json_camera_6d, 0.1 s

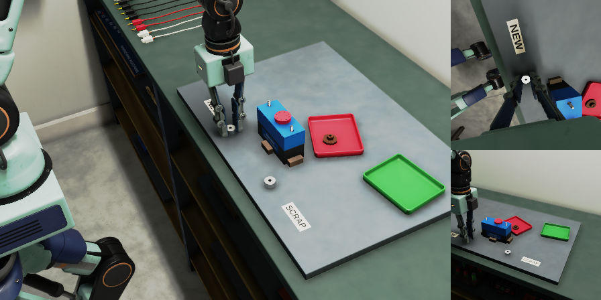R 9 -53 1135, 7 74 67, 90 -33 27, 20. Base. Camera 761, -7 -74 -67
{"arm": {"position": [0.009, -0.053, 1.135], "rotation": [-0.424, -0.583, 0.693, 0.903, -0.335, 0.271], "gripper": 0.020}, "base": [0.000, 0.000, 0.000]}

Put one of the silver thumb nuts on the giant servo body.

{"arm": {"position": [0.009, -0.061, 1.128], "rotation": [-0.424, -0.583, 0.693, 0.903, -0.335, 0.270], "gripper": 0.014}, "base": [0.000, 0.000, 0.000]}
